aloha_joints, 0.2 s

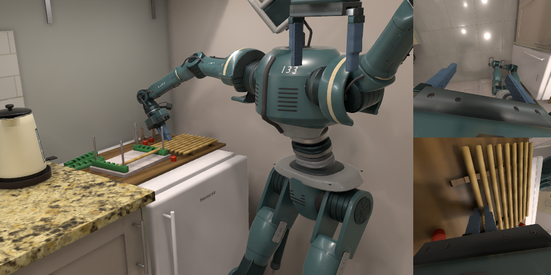R joints 60 99 -104 52 -49 92 102, 119 -667 35, -18 50 -85, -28 80 53, 11. L joints -8 139 20 77 137 -105 6, 389 412 454, 0 0 -100, 0 -100 0, 110. Torso joints 413. Base. Camera 960 920 535, -53 -81 -27, -83 56 -4
[-0.143, 2.422, 0.348, 1.341, 2.388, -1.830, 0.104, 1.00, 1.056, 1.724, -1.814, 0.900, -0.859, 1.608, 1.783, 0.10, 0.413, 0.000, 0.000, 0.000]

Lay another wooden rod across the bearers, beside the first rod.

[-0.143, 2.422, 0.348, 1.341, 2.388, -1.830, 0.104, 1.00, 1.056, 1.723, -1.814, 0.900, -0.859, 1.608, 1.783, 0.06, 0.413, 0.000, 0.000, 0.000]
